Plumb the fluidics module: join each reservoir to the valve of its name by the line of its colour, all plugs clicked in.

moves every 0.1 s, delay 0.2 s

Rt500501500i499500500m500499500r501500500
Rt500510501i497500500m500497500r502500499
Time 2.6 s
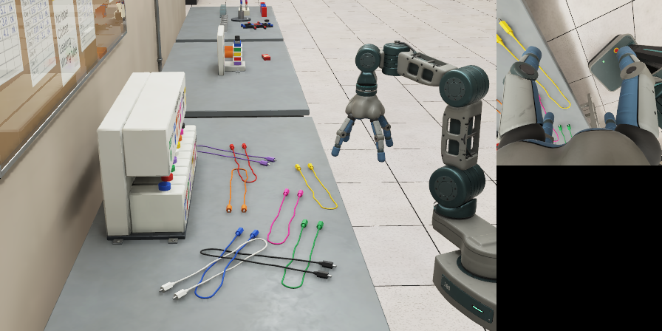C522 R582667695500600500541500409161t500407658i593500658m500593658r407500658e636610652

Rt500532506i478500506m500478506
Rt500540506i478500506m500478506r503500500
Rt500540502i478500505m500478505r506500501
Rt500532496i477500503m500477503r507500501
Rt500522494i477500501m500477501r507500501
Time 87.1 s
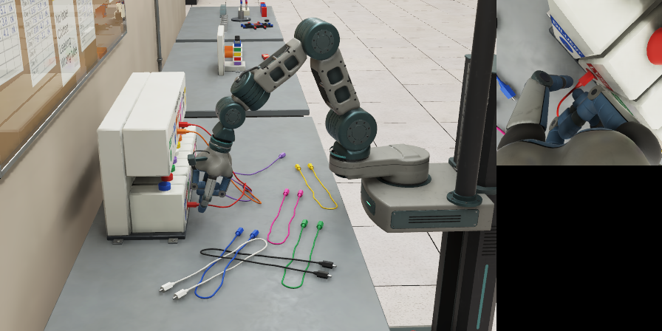C522 R467688647469595497492501600006t500472657i477500594m500496647r515500621e543581660

Re504502486
Re503503486
Re503503487
Re504504488
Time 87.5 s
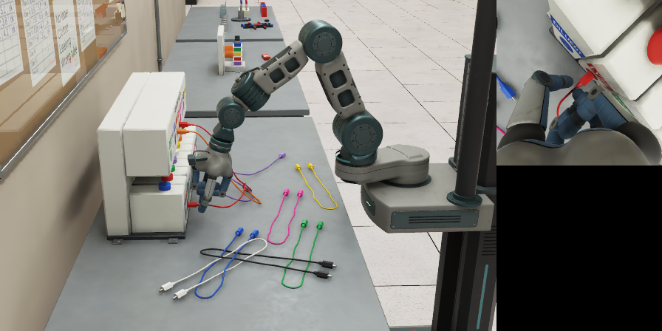C522 R467688647469595497492501600006t500472657i477500594m500497647r515500621e544582654

R503497500
R506491500
R513486501
R521483501
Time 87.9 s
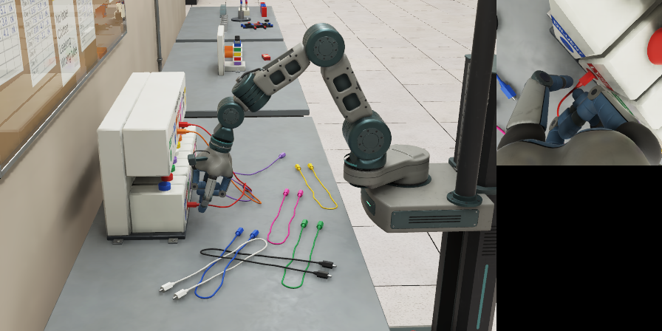C522 R468687647469595497492501600006t500472657i477500594m500496647r515500621e547582651

R533483500500503500500
R544485501499507500500
R551491501499512500500
R554497501498517500500
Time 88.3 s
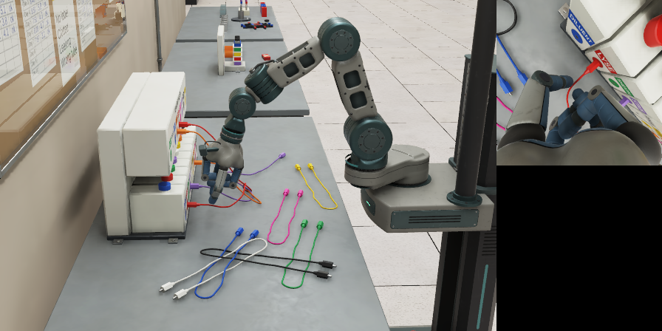C522 R479680647469595498495501600006t500472657i477500594m500496647r515500621e562577650

R554500501497520500500e552497486
R554501501497521500500e553499481
R554501503498521500500e553501480
R554501507498522501500e553502480
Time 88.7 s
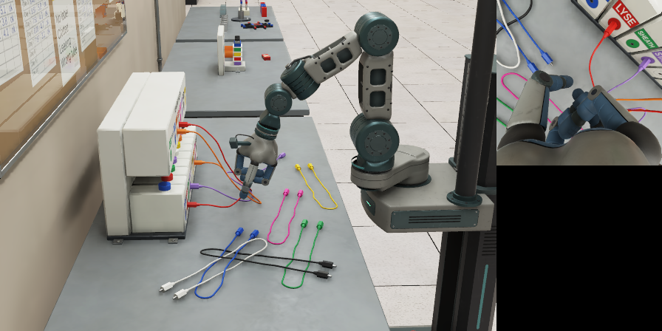C522 R502678647467595502520505598006t500472657i477500594m500496647r515500621e585576644

R548500519497525502500e546501481
R541501531496527502500e533500483
R527502542496527502500e515499489
R514502549497525503500e498498497
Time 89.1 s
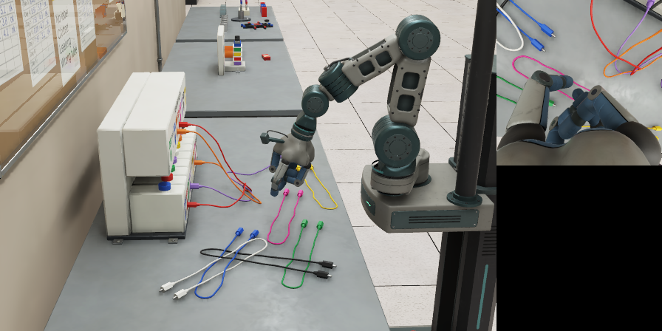C522 R523679653466594509551511585006t500472657i477500594m500496647r515500621e605576636

R504502553497522503500e486498505
R501502554497521504500e481499512
R500502555497520504500e479501515
R499502554498520504500e477501516
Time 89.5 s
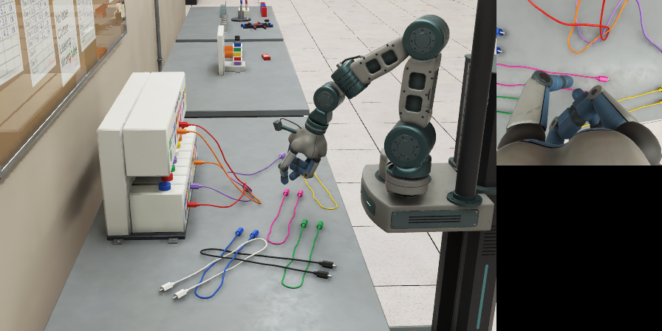C522 R529680674466593515577518561006t500472657i477500594m500496647r515500621e601576637

R498503554497520504500e474502516
R499502554497520505500e472502519
R499502554497519506500
R499502553497519506500
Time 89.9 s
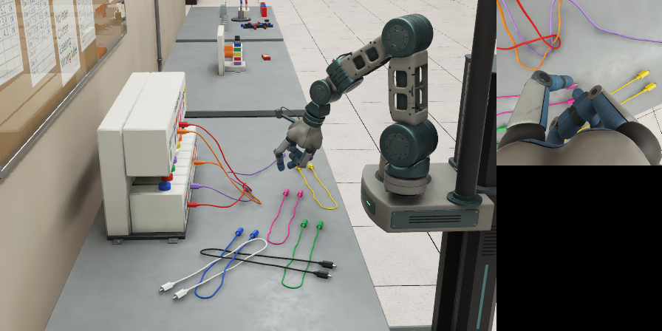C522 R529681697466592521590526534006t500472657i477500594m500496647r515500621e590577645

R499502554497520506500
R498502554497520506500e473502530
R499502553497519507500e474502533
R499502553497519507500
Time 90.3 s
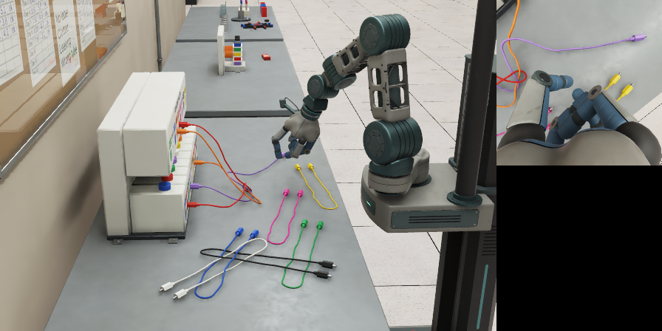C522 R529681721465590526593535505006t500472657i477500594m500496647r515500621e578578657

R499501553497518507500
R499502552497518508500
R496505545497517507500
R494509534498514506500
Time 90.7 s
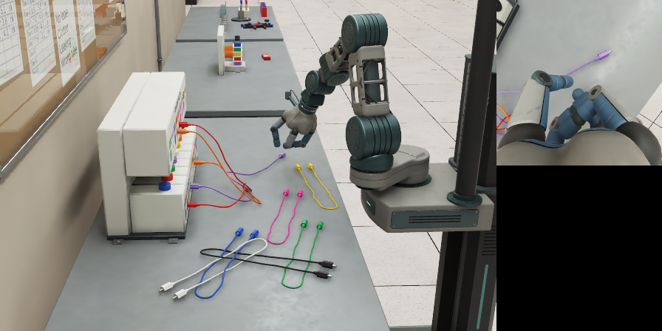C522 R528682744464588532587544478006t500472657i477500594m500496647r515500621e571580674

R494512518499508504500
R497514506500503502500
R500511500
R500506499
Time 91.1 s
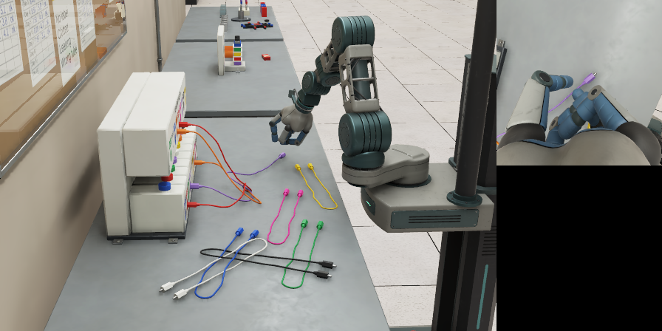C522 R526687757463586535578549462006t500472658i477500594m500496647r515500621e567583683

hold
hold
hold
R500505500i500500503r503500495
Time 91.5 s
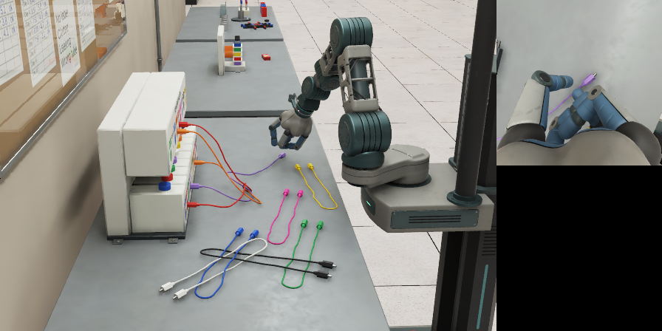C522 R526689757463586535578549462006t500472657i477500594m500496647r515500621e567584684

R500511500
R500516500
R500519499r503500495
R500518500
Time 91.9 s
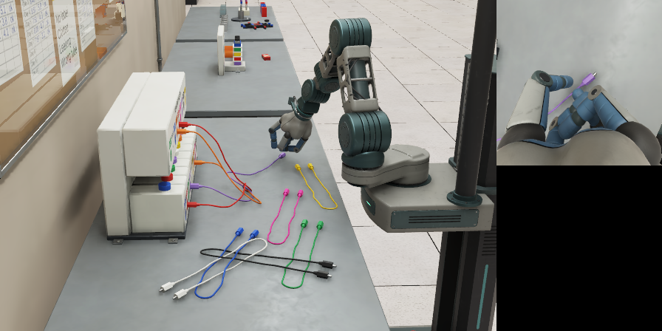C522 R526693757463586535578549462006t500472657i477500594m500496647r515500622e567585687

R500515500e499509508
R500510499
R500505500
R500503500
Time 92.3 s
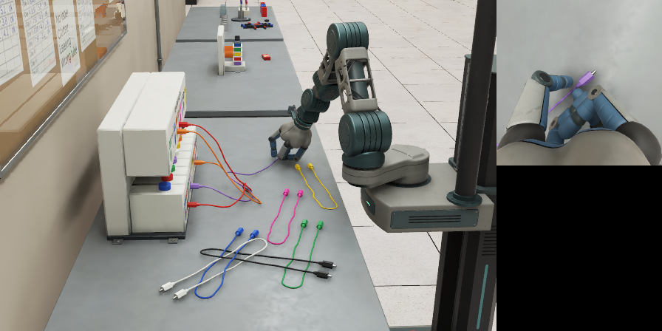C522 R526700756463586535578549462006t500472657i477500594m500496647r515500622e566588690

hold
hold
Rm500501502
Rt500504501m500502502
hold
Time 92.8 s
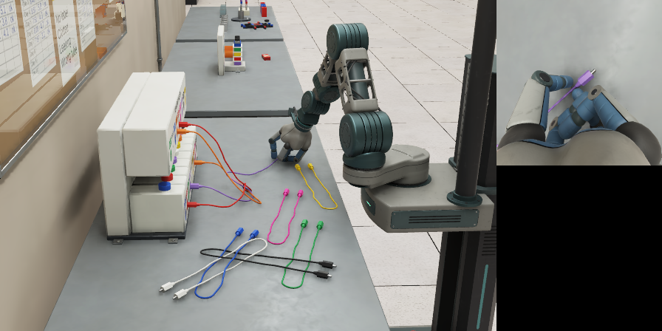C522 R526700756463586536578549462005t500472658i477500594m500496646r515500622e566589691

Rt500511496
Rt500511496m500503502
Rt500511496
R500501500t500510495
Rt500510495m500502501
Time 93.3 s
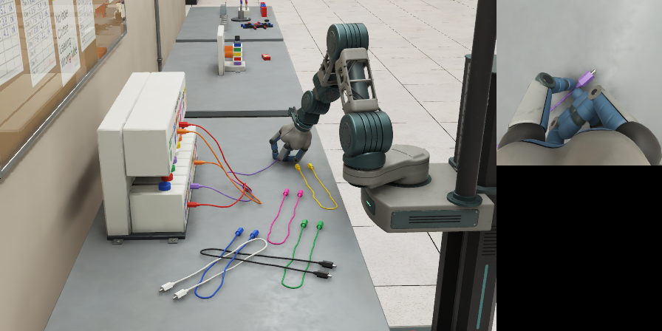C522 R526700756463586536578550462000t500480656i477500594m500497647r515500622e566589691

Rm500501500
Rm500499500
hold
hold
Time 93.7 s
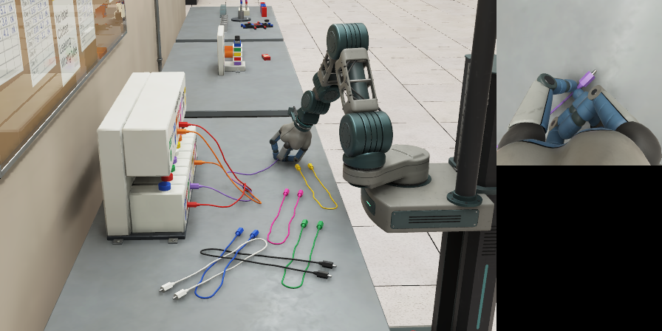C522 R526700757463586536578550462000t500482655i477500594m500498647r515500622e566589691

R501497500
R500491499499499498500
R498486499498496494500
R496483499496494490500t500509496m500497499
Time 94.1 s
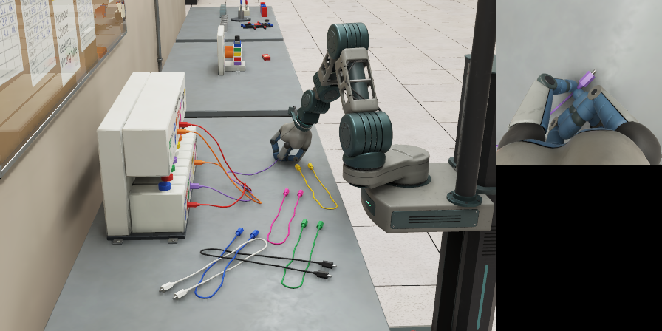C522 R526698756463586535579549462000t500482655i477500594m500497647r515500622e566588689

R494483499494492488500t500509495m500496498
R494484499493491488500
R495485498493491488500t500509495
R495486499493491488500
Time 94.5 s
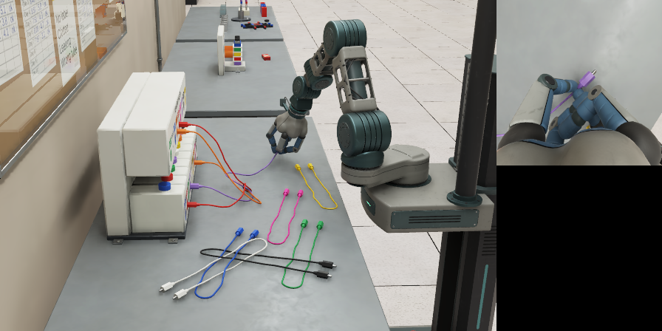C522 R524691755474594524589533469000t500483655i477500594m500497647r515500622e562586687

R495489499494493491500
R497493499495495494500
R499496499
R500499500499499499500
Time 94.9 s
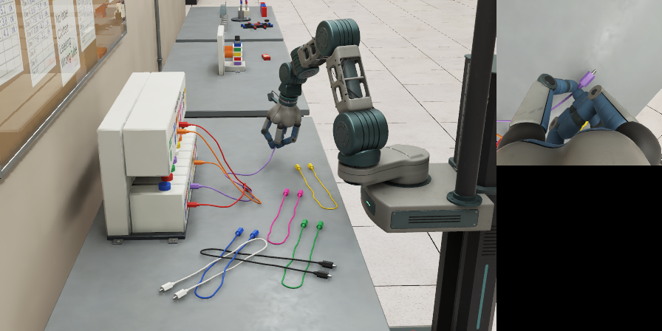C522 R523687755486598514596517476000t500483655i477500594m500497647r515500622e558586689

R500500500
hold
hold
hold
R497497498500497500500i499500504m500498499r507500489
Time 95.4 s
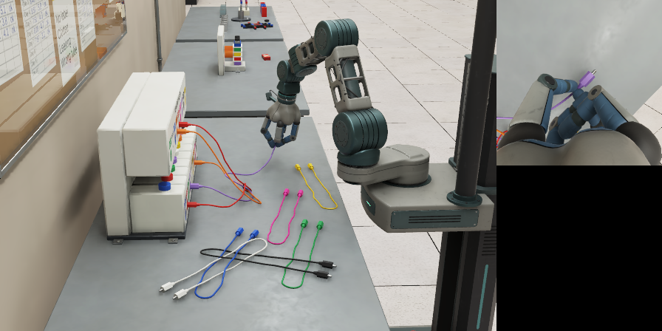C522 R523686754486598513596516477000t500483655i477500594m500497647r515500622e558586690

R493494496501493500500m500496498
R487489492501486500500t500510495m500495497
R481484488502480500500m500494497r507500489
R474478485503474500500m500493496
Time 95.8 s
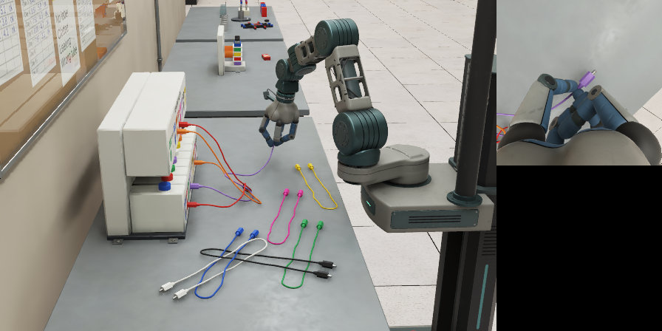C522 R520684752485598512598516488000t500483655i477500594m500497647r515500622e558585688

R468473481503468500500m500492495
R466471480504465501500
R465471480504464502500
R465470479505464502500
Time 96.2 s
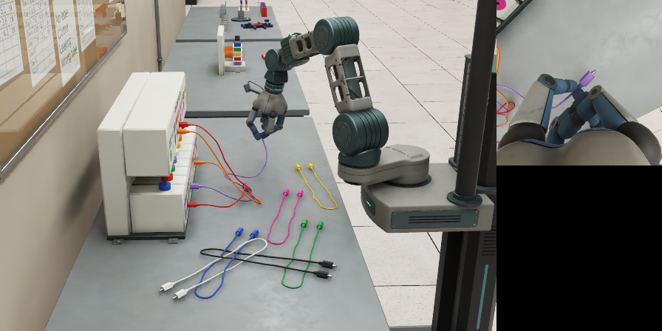C522 R507673745480598509593516533000t500483656i477500594m500497648r515500622e557583683

R465470479506464502500
R465470479506464502500
R465470479506464503500
R465471479507465504500e492504501
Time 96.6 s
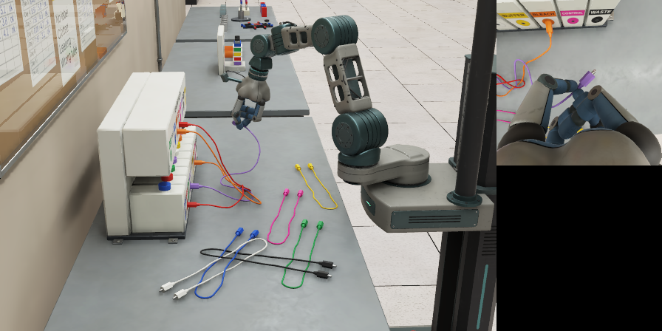C522 R491660736474596505562513578000t500483655i477500594m500497648r515500622e555582680

R465472480508466504500
R468475481508469504500
R470480485506474503500
R472494491504483502500
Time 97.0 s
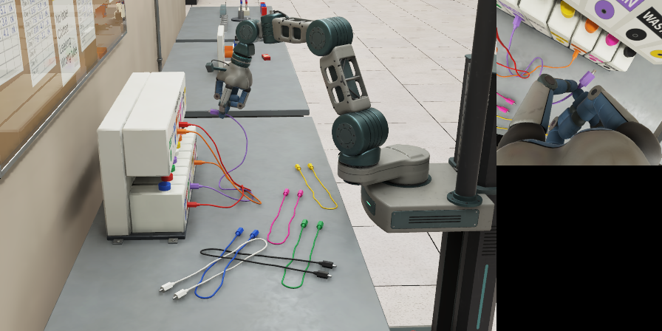C522 R476647727467595502515504599000t500483655i477500594m500497647r515500622e551583681

R474507495501492502500
R479510498500497501500
R486506500
R492503500
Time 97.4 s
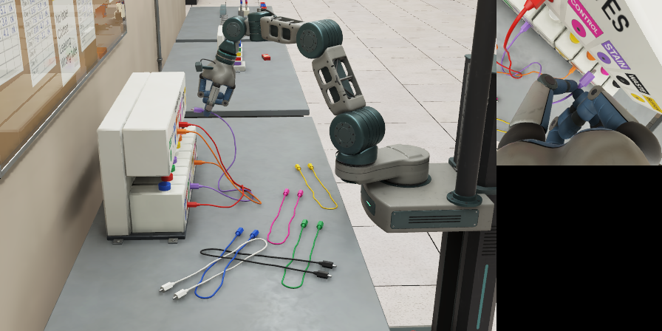C522 R465648724466594499498500600000t500483655i477500594m500497647r515500622e545586684

R496501500
hold
hold
R500500500500500501500
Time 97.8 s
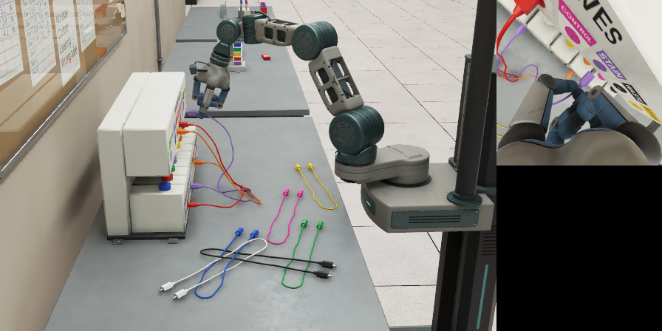C522 R463648724466594499498500600000t500483655i477500594m500497647r515500622e543587685

hold
hold
R497498499500501497500
R494497499500501494500
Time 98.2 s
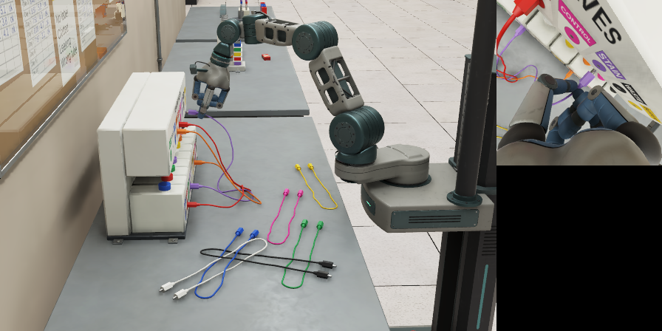C522 R463648724465594499498500600000t500483655i477500594m500497647r515500622e543587685

R493498500500500495500
R494499501500500497500
R495498500500500500500
R493498499
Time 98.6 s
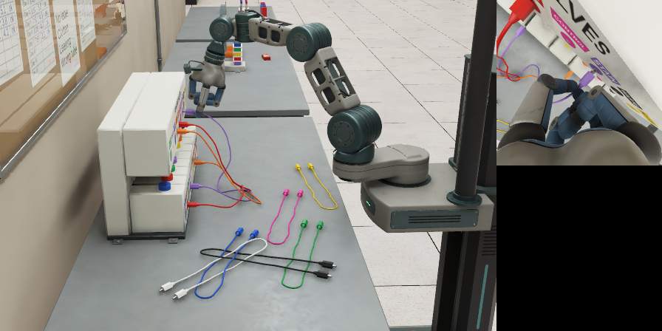C522 R461648724471596499499500600000t500483655i477500594m500497647r515500622e539589688

R491498498500500502500
R489498498m500498499
R488499497m500498498
R486500496m500497497
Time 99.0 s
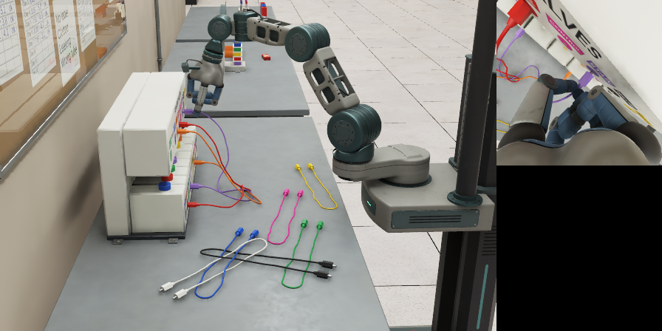C522 R459646724471596500499500600000t500483655i477500594m500497647r515500622e538589689

Rm500496497
Rm500494496
R491502497500499502500m500492497
R494502497
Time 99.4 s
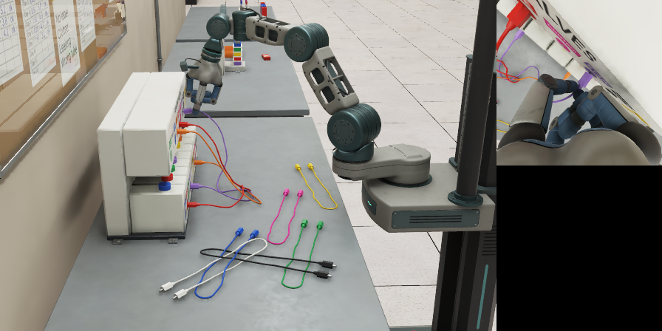C522 R459646724471596499499500600000t500484655i477500594m500498647r515500622e537589690

R497502497
R498502498
R498501499
R498501500m500498498
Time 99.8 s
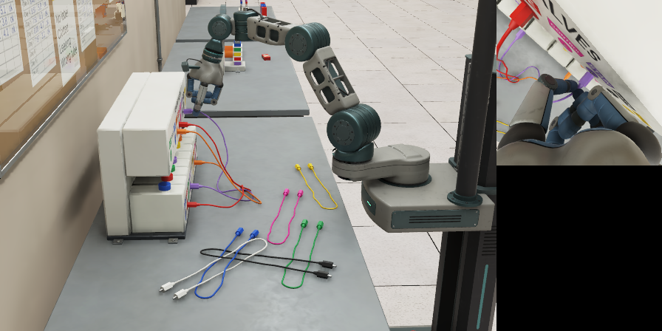C522 R459646724470595499498500600000t500483655i477500594m500497648r515500622e539589689

hold
R497500500m500497497
Rm500496496
Rm500494496
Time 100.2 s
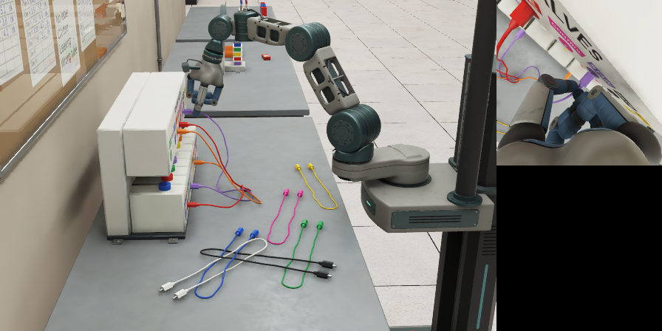C522 R459647724470595499498501600000t500483655i477500594m500498647r515500622e539589689

R494500499m500492495
R490500499
R487500499
R485500499m500497500
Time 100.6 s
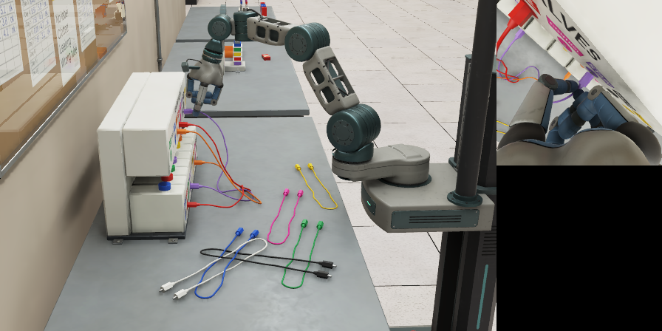C522 R459646724470595499499501600000t500484655i477500594m500498647r515500622e538589690

R485501497m500495499
R487501496m500494499
R492501496
R495501496501500502500m500494498
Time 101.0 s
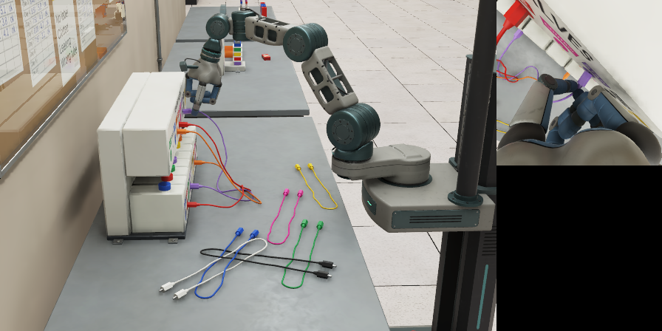C522 R458646725471596499499501600000t500483656i477500594m500497647r515500622e537590691

R499502496m500494497
R502502498
R502501500m500500498
R501500501
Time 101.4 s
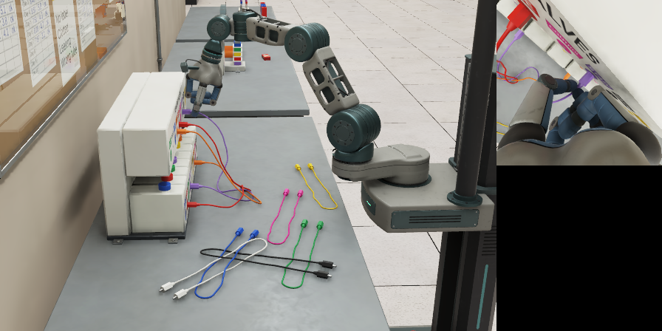C522 R458647723469595500498500600000t500482656i477500594m500496648r515500622e539589688

Rm500501498
Rm500498497
Rm500498499
Rt500509495
